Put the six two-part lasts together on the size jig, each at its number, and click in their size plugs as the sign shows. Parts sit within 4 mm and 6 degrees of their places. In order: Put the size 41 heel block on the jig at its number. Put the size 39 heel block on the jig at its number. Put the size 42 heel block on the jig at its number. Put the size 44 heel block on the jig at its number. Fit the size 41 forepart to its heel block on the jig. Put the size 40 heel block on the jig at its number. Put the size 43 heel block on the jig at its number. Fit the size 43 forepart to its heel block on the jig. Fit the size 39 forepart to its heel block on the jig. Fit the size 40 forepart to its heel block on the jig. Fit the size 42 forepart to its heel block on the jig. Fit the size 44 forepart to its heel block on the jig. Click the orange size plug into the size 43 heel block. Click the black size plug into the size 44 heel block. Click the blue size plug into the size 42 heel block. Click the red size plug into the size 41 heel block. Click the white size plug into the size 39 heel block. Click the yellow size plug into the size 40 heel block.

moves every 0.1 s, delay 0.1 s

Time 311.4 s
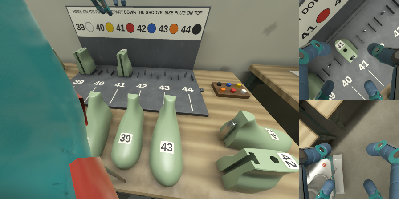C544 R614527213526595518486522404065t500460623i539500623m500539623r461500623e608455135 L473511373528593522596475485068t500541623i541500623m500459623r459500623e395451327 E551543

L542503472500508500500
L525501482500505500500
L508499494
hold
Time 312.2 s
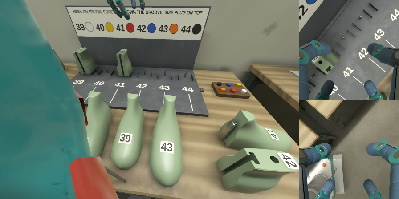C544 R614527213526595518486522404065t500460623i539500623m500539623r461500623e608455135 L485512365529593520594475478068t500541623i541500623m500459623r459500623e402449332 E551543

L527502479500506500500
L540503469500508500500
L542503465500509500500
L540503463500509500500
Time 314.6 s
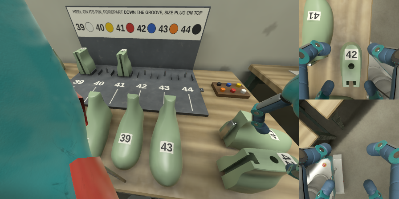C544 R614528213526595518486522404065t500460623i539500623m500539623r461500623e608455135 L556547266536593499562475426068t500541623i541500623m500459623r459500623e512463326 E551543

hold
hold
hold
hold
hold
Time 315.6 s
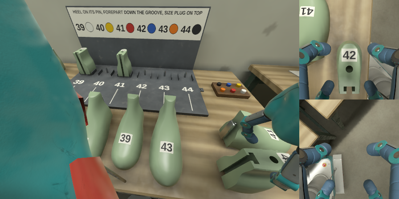C544 R614528213526595518486522404065t500460623i539500623m500539623r461500623e608455135 L553551266536593498561474425064t500539623i539500623m500461624r461500623e512467327 E551543

L496520500t500488500i488500500m500512500r512500500
L498518499t500488500i487500500m500513500r512500500
L499513499t500495500i496500499m500504499r502500499
L499507500t500489496i483500493m500518493r516500494
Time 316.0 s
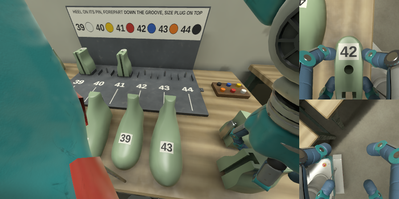C544 R614528213526595518486522404065t500460623i539500623m500539623r461500623e608455135 L553557266536593498561475425047t500529624i531500624m500469624r470500624e512473326 E551543

Lt500478489i468500482m500533482r531500483
Lt500471483i459500473m500541473r540500475
Li461500475m500540475
Lr538500477
hold
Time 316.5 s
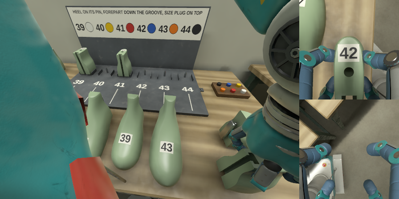C544 R614528213526595518486522404065t500460623i539500623m500539623r461500623e608455135 L553558266536593498561475425042t500527622i528500622m500471622r471500622e512473326 E551543

hold
L498489500
L498475500e499480503
L499459502500499499500e495467504
L497450505500498500500e490461507
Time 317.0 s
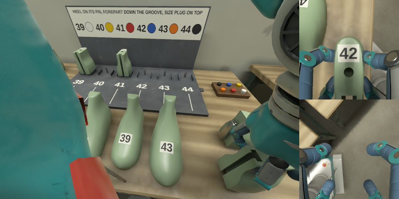C544 R614527213526595518486522404065t500460623i539500623m500539623r461500623e608455135 L552551266536593498561475425042t500527622i528500622m500471622r471500622e511465327 E551543

L494446510500496500500e484461510
L491448515500494500500e479461511
L487453522500491500500e473464513
L484459529500488500500e466470518
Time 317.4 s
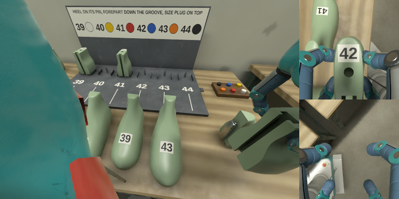C544 R614527213526595518486522404065t500460623i539500623m500539623r461500623e608455135 L550529272536593500567475430042t500527622i528500622m500471622r471500622e502448333 E551543

L481468536500485500500e462478520
L478478541500483500500e459486521
L476488545500482500500e457494521
L476496546500482500500e457498519
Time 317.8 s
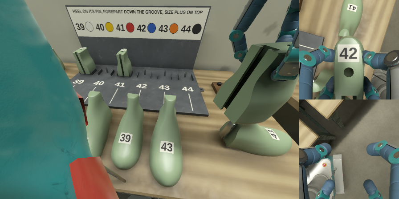C544 R614527213526595518486522404065t500460623i539500623m500539623r461500623e608455135 L541517289535593508581474448042t500527622i528500622m500471622r471500622e483441342 E551543

L476502545501482500500e459502517
L476505545501481500500e459505515
L476507545500481500500e458506513
L476506546500482500500e457506510
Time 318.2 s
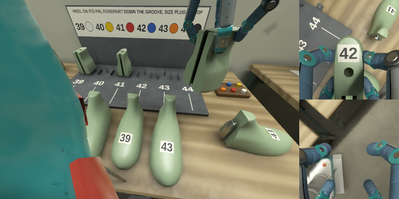C544 R614527213526595518486522404065t500460623i539500623m500539623r461500623e608455135 L530519309531593518593474472042t500527622i528500622m500471622r471500622e465443349 E551543

L475506546500482500500e457507507
L476506546501482500500e460506504
L476506545501482500500e464506501
L476506545500481500500e466506499
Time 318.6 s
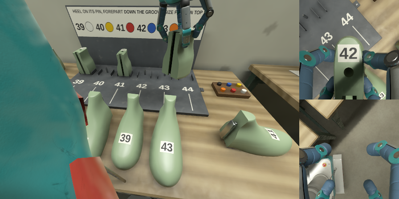C544 R614527213526595518486522404065t500460623i539500623m500539623r461500623e608455135 L519523330525593526597474499042t500527622i528500622m500471622r471500622e447446351 E551543

L476506545500482500500e470505497
L476506546500482500500
L477505545500482500500
L476506545500482500500
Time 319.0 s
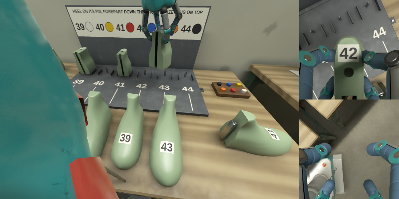C544 R614527213526595518486522404065t500460623i539500623m500539623r461500623e608455135 L507527353515593532592475529042t500527622i528500622m500471622r471500622e434449349 E551543

L476508545501482500500
L477512544501482500500
L480521538500484500500
L484529531500487500500e506509504
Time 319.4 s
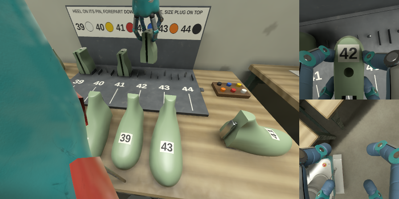C544 R614527213526595518486522404065t500460623i539500623m500539623r461500623e608455135 L498533370507593535583475550042t500527622i528500622m500471622r471500622e429452349 E551543

L491529517500493500500e510508505
L496524506
L499513500
L500502499501500500500
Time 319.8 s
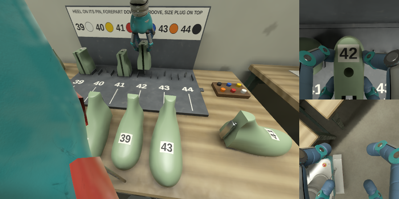C544 R614527213526595518486522404065t500460623i539500623m500539623r461500623e608455135 L494546377504594535578475558042t500527622i528500622m500471622r471500622e432456351 E551543

L500497499
hold
hold
L500500499
L500502499499499500500
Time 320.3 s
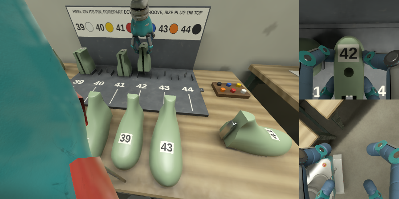C544 R614527213526595518486522404065t500460623i539500623m500539623r461500623e608455135 L494546377504593536578475558042t500527622i528500622m500471622r471500622e433456351 E551543

L500503500
L500502500
L500503499
L499503499
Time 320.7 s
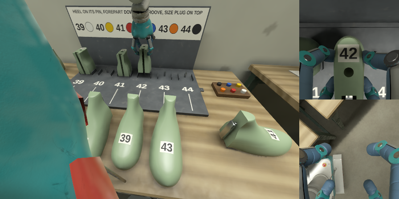C544 R614527213526595518486522404065t500460623i539500623m500539623r461500623e608455135 L494548377503594535577475558042t500527622i528500622m500471622r471500622e434457351 E551543

L499503499
L500503499
L500503499
L499503499
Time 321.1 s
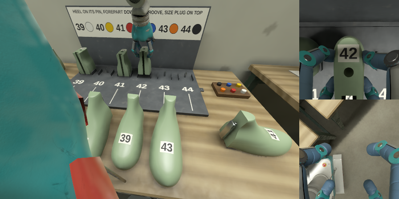C544 R614527213526595518486522404065t500460623i539500623m500539623r461500623e608455135 L494551377503594535577476558042t500527622i528500622m500471622r471500622e435458352 E551543

L499503499
L499503499
L500503499i462499476m501539475r538499478
L500503499
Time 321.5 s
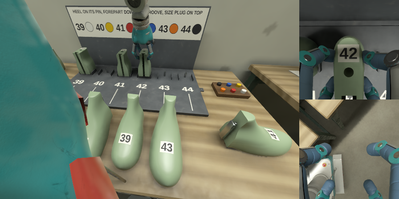C544 R614527213526595518486522404065t500460623i539500623m500539623r461500623e608455135 L494553377503594535577476558042t500527622i528500622m500471622r471500622e436459352 E551543

Li462499476m501539475r538499478
Li462499476m501539475r538499478
Li462499476m501539475r538499477
Li462499476m501539475r538499477
L499499500t500479489i469499484m501532483r530499485
Lt500492497i488500496m500512496r511500496
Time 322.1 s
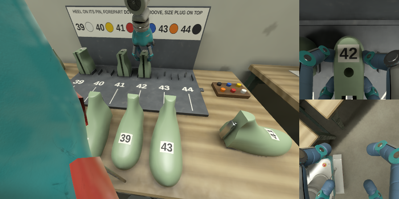C544 R614527213526595518486522404065t500460623i539500623m500539623r461500623e608455135 L494554377503594535577475558044t500528622i529500622m500471622r471500622e436460352 E551543

Lt500501500i501500500m500499500r499500500
Lt500502500i502500500m500498500r498500500
Lt500503500i503500500m500497500r498500500
Lt500503500i503500500m500497500r497500500
Lt500509500i509500500m500491500r491500500
Lt500509501i508500501r490500501
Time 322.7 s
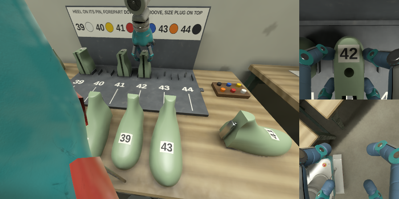C544 R614527213526595518486522404065t500460623i539500623m500539623r461500623e608455135 L494554377503594535577475558054t500534622i534500622m500466623r466500622e436460352 E551543

Lt500506501r493500501
Lm500498501r498500501
L500497499
L500488499r501500500
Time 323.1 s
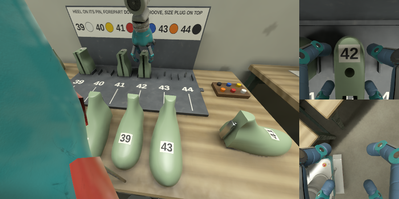C544 R614527213526595518486522404065t500460623i539500623m500539623r461500623e608455135 L494554377503594535577476558066t500540623i540500623m500460623r460500623e436460352 E551543

L499478500500501500500
L495467500500502501500
L489460500500503500500t500501500i501500500m500499500r499500500
L478461500500507500500
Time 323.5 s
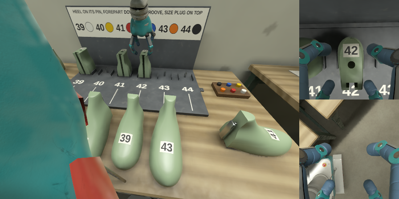C544 R614528213526595518486522404065t500460623i539500623m500539623r461500623e608455135 L492541377504594535579476556066t500540623i540500623m500460624r460500623e428454349 E551543

L467468501500512500500
L459477501500515500500t500501500i501500500
L454484501500516500500
L453491501500516500500
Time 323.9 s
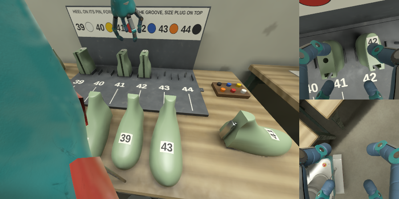C544 R614527213526595518486522404065t500460623i539500623m500539623r461500623e608455135 L476531378511594533589476539067t500541623i541500623m500460623r460500623e408450338 E551543

L453497502500516500500e461501467
L457509501500515500500
L465519501500512500500
L479523501500507500500
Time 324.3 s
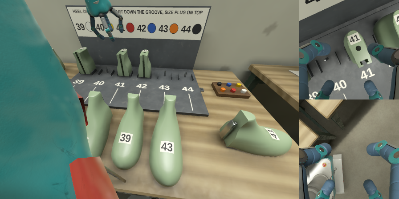C544 R614527213526595518486522404065t500460623i539500623m500539623r461500623e608455135 L456536378518594530595476518068t500541623i541500623m500460623r459500623e395450326 E551543

L492521500500503500500
L499512500
L500503500
hold
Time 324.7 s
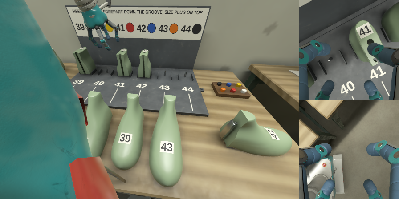C544 R614527213526595518486522404065t500460623i539500623m500539623r461500623e608455135 L455540378519594529596476516068t500541623i541500623m500460623r459500623e396450328 E551543

hold
hold
B494500500
B487500500
B487500500
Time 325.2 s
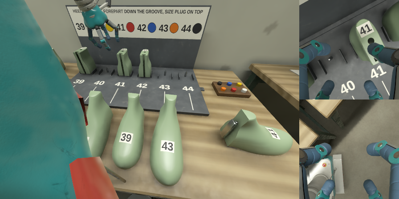C544 R614527213525595518486522404065t500460623i539500623m500539623r461500623e608455135 L455540378519594529596476516068t500541623i541500623m500460623r459500623e396450327 E551543

B493500503
B498500514
B500500532
R500499501 L499499500 B500500547
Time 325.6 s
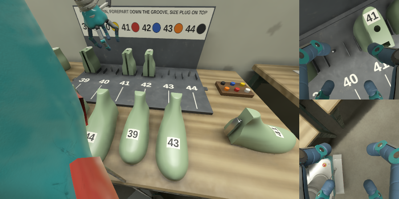C544 R614527213525595518486522404065t500460623i539500623m500539623r461500623e608455135 L455540378519594529596476516068t500541623i541500623m500460623r459500623e396450327 E551543

L496498498 B500502549
B500504542
B500504528
hold
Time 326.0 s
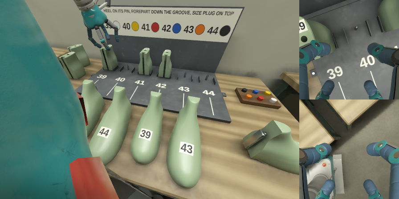C544 R614527213526595518486522404065t500460623i539500623m500539623r461500623e608455135 L455540378519594529596476516068t500541623i541500623m500460623r459500623e396450327 E551543

L501498499
hold
hold
R500499500
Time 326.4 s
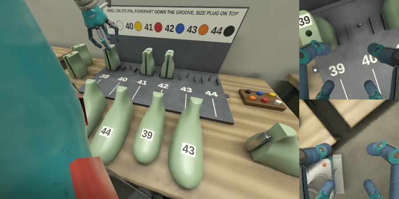C544 R614527213526595518486522404065t500460623i539500623m500539623r461500623e608455135 L455540378519594529596476516068t500541623i541500623m500460623r459500623e396450327 E551543

hold
hold
L495498510 B500500500
L489497522500499500500
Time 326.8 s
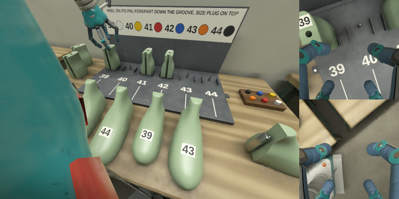C544 R614527213526595518486523404065t500460623i539500623m500539623r461500623e608455135 L455540380519594529596476516068t500541623i541500623m500460623r459500623e397450328 E551543

L483496533
L476495539500499500500
L470494539501498500500
L466494538501498500500
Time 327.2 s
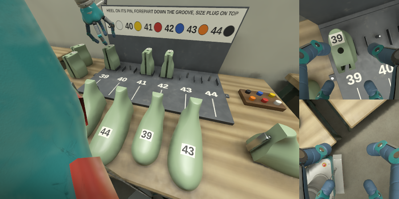C544 R614527213526595518486522404065t500460623i539500623m500539623r461500623e608455135 L445538395518594530595476518068t500541623i541500623m500460623r459500623e399450330 E551543

L463493535501498500500
L460494530501498500500
L455494525500498500500
L452495521500498500500
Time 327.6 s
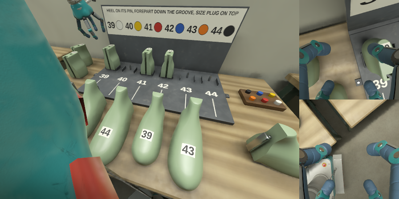C544 R614527213526595518486522404065t500460623i539500623m500539623r461500623e608455135 L427536409518594530594475521068t500541623i541500623m500460623r459500623e400451332 E551543

L452498516
L451502512501499500500
L454512506500498500500
L461522503
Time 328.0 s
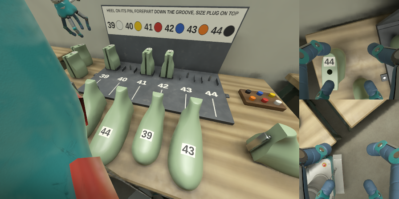C544 R614527213526595518486522404065t500460623i539500623m500539623r461500623e608455135 L406538414518594531594475524068t500541623i541500623m500460623r459500623e403453335 E551543

L475525502
L490523501e507515509
L497514499501499500500e501509503
hold
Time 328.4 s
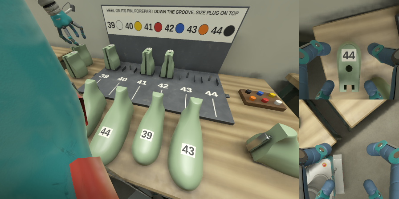C544 R614527213526595518486522404065t500460623i539500623m500539623r461500623e608455135 L399547415517593531594475524068t500541623i541500623m500460623r459500623e406458339 E551543

hold
hold
hold
hold
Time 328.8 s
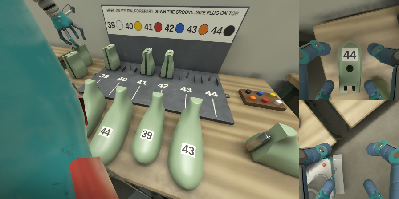C544 R614527213526595518486522404065t500460623i539500623m500539623r461500623e608455135 L399547415517593532594475524068t500541623i541500623m500460623r459500623e407458339 E551543

L498504496
L498510493500501500500t500496500i496500500m500505500r504500500
L498516495t500488500i488500500m500512500r512500500
L499519498t500488500i488500500m500512500r512500500
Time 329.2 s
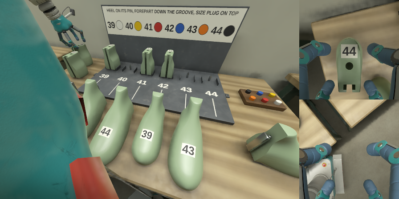C544 R614527213526595518486522404065t500460623i539500623m500539623r461500623e608455135 L399552413517593531594475523060t500537623i537500623m500463624r463500623e407460340 E551543

L500518499t500488500i488500500m500513500r513500500
L500513499m500506500r507500500
L499507499t500488496i484500494m500518493r517500494
Lt500477488i468500483m500533482r532500483
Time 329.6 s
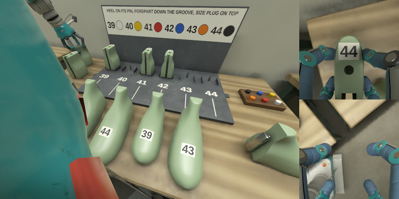C544 R614527213526595518486523404065t500460623i539500623m500539623r461500623e608455135 L398557413518593532594474523046t500529624i530500624m500470624r470500624e408463342 E551543

Lt500470482i459500473m500542472r541500473
Li461500474m500540473r540500474
Lt500472484i461500475m500540474
hold
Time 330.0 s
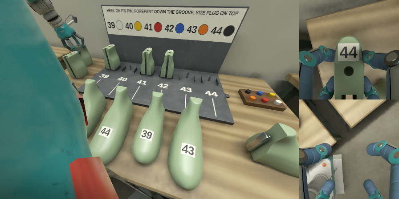C544 R614527213526595518486522404065t500460623i539500623m500539623r461500623e608455135 L399557413518593532594474523042t500528622i528500622m500472623r472500623e408464342 E551543

L499503499499500500500
hold
hold
L500488499
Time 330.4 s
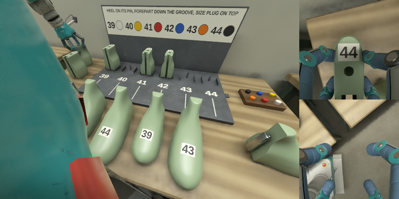C544 R614527213526595518486522404065t500460623i539500623m500539623r461500623e608455135 L398557413517593531594475523042t500528622i528500622m500472623r472500623e409464342 E551543

L502472499
L507454499
L514446495
L522448493
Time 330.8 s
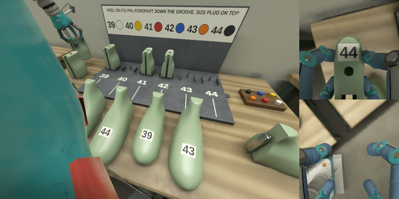C544 R614527213526595518486522404065t500460623i539500623m500539623r461500623e608455135 L403538412517594531594475524042t500527622i528500622m500472623r472500623e402453335 E551543

L529455491500499499500
L537460489500498500500
L544466487501498500500
L548475485
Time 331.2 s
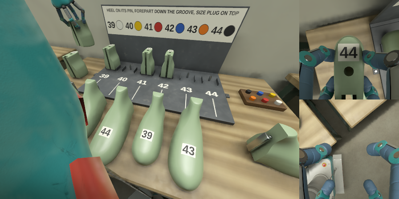C544 R614527213526595518486522404065t500460623i539500623m500539623r461500623e608455135 L421523407516593532593475526042t500527622i528500622m500472623r472500623e396446326 E551543

L550482484500498499500
L551487485
L553490484499498500500
L554493483499498500500
